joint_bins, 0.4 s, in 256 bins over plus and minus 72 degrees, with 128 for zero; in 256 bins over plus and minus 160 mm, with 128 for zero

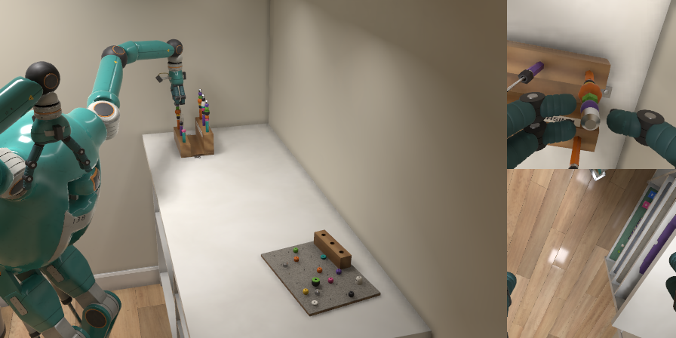R joints 170 100 -92 121 140 -115 4, 278 -284 1166, -1 0 -100, 47 88 0, 126, tips 0 -75 146, 12 74 147, -12 74 147. L joints 92 139 -104 59 -54 83 65, 90 795 967, 1 0 -100, -64 77 0, 23, tips 0 20 129, 12 -19 131, -12 -19 131. Torso joints 395. Base. Camera 1095 -1332 1772, -27 86 -43, 95 30 0

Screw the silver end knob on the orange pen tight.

128 128 128 128 128 128 128 255 128 128 128 128 128 128 128 128 128 114 127 128 130 141 123 210 31 128 124 128 128 130 128 128 131 128 128 128 128 128
